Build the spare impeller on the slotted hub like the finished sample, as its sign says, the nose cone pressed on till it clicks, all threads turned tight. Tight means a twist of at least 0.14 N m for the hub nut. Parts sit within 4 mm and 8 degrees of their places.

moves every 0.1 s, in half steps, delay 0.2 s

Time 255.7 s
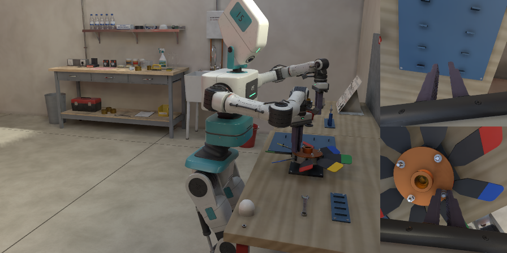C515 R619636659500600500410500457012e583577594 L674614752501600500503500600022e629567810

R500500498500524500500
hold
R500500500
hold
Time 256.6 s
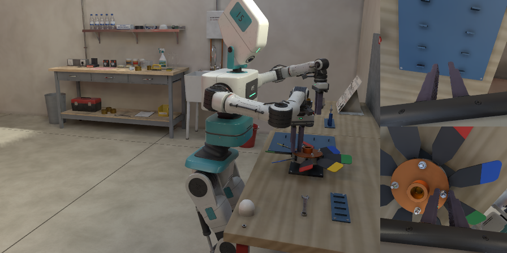C515 R619636658500600500402500481019e583578594 L674614752501600500503500600022e629567810

R500500500502386500500
R500500500500384500500
R500500500500384500500
R500500500500384500500
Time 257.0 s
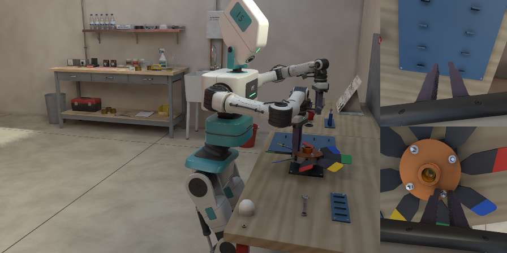C515 R620636658500600500450500413019e583577593 L674614752501600500503500600022e629567810

R500500500502386500500
R500500500502386500500
R500500500500384500500
R500500500500384500500
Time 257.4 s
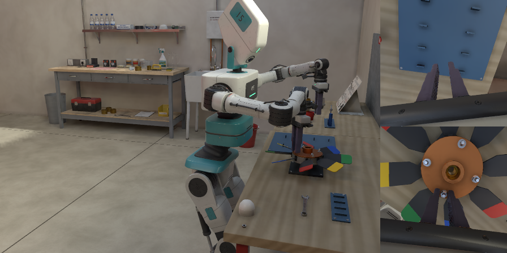C515 R619636659500600500534500406019e583576593 L674614752501600500503500600022e629567810

R500500500500386500500
R500500500502386500500
R500500500502384500500
R500500500500384500500
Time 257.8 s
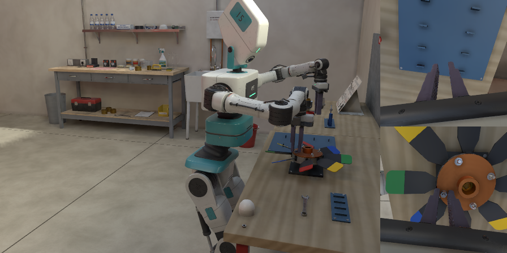C515 R619636659500600500594500466019e583576593 L674614752501600500503500600022e629567810

R500500500500386500500
R500500500500386500500
R500500500500386500500
R500500500500384500500
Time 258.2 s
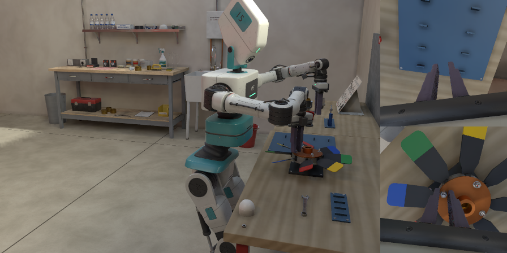C515 R619636659500600500586500550019e583575593 L674614752501600500503500600022e629567810

R500500500500384500500
R500500500500386500500
R500500500500386500500
R500500500500392500481
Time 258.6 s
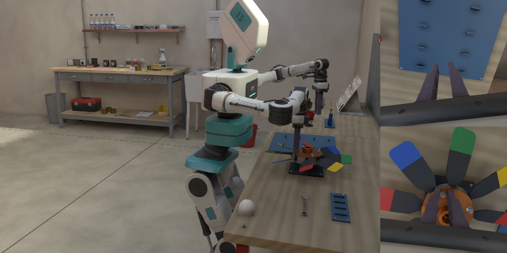C515 R620636659500600500517500599019e583575593 L674614752501600500503500600022e629567810

R500500500500432500500
hold
hold
hold
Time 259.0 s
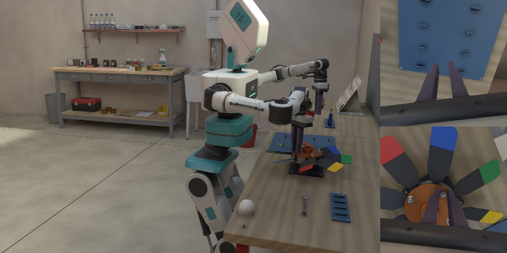C515 R620636659500600500448500585013e583575593 L674614752501600500503500600022e629567810

hold
R500500500500548500500e500494500
R500500500498596500500
R500500500498614500500
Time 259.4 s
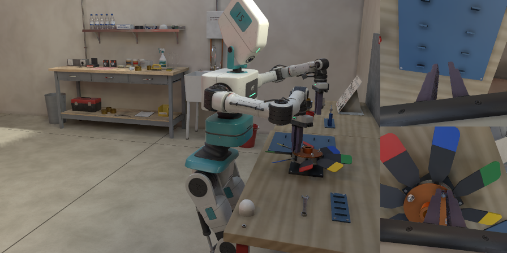C515 R620636659500600500447500585012e583575593 L674614752501600500503500600022e629567810

R500500500500614500500
R500500500500614500500
R500500500500616500500
R500500500500616500500
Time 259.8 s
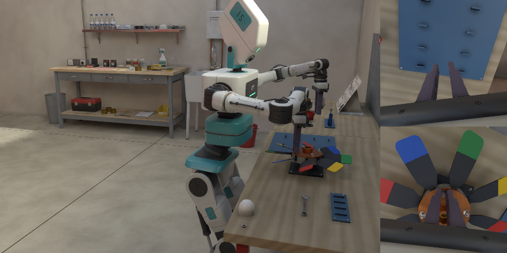C515 R620636659500600500523500597012e583574593 L674614752501600500503500600022e629566810

R500500500500614500500
R500500500500614500500
R500500500500616500500
R500500500498616500500
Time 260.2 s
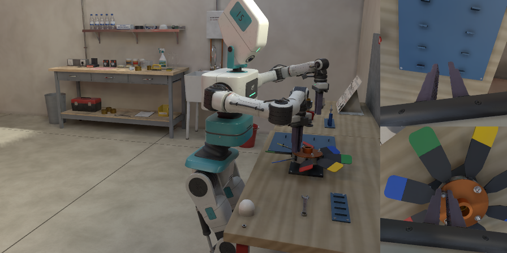C515 R620636658500600500589500545012e583575593 L674614752501600500503500600022e629566810

R500500500498616500500
R500500500500614500500
R500500500500614500500e498496496
R500500500500616500500
